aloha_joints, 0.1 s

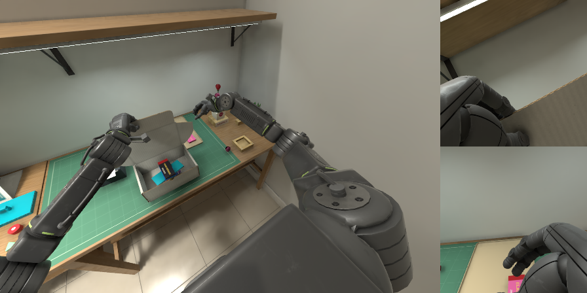R joints 49 45 -37 74 73 -45 42, 684 -274 243, 23 70 -67, 95 -31 0, 26, tips 13 20 105, 20 58 106, 5 59 106, -8 33 55, -18 33 50. L joints 55 19 -58 96 -1 -54 71, 658 -19 310, 59 -34 -73, -77 1 -63, 0, tips 14 -33 104, 19 -45 105, 4 -43 105, -11 -42 102, -23 -44 92. Torso joints 792. Base. Head -33 47. Camera 121 -45 662, 57 -37 -73, -55 -84 0
[0.965, 0.340, -1.014, 1.673, -0.024, -0.938, 1.239, 0.00, 0.014, -0.033, 0.104, 0.019, -0.045, 0.105, 0.004, -0.043, 0.105, -0.011, -0.042, 0.102, -0.023, -0.044, 0.092, 0.847, 0.779, -0.638, 1.289, 1.280, -0.784, 0.726, 0.33, 0.013, 0.020, 0.105, 0.020, 0.058, 0.106, 0.005, 0.059, 0.106, -0.008, 0.033, 0.055, -0.018, 0.033, 0.050, 0.792, 0.000, 0.000, 0.000, -0.580, 0.821]

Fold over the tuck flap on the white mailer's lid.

[0.820, 0.338, -0.996, 1.707, -0.388, -0.814, 1.366, 0.00, 0.016, -0.054, 0.095, 0.017, -0.034, 0.101, 0.003, -0.040, 0.103, -0.010, -0.039, 0.101, -0.023, -0.043, 0.091, 0.849, 0.776, -0.638, 1.284, 1.281, -0.784, 0.723, 0.32, 0.013, 0.021, 0.104, 0.020, 0.058, 0.105, 0.005, 0.058, 0.105, -0.008, 0.033, 0.055, -0.017, 0.033, 0.050, 0.792, 0.000, 0.000, 0.000, -0.578, 0.820]
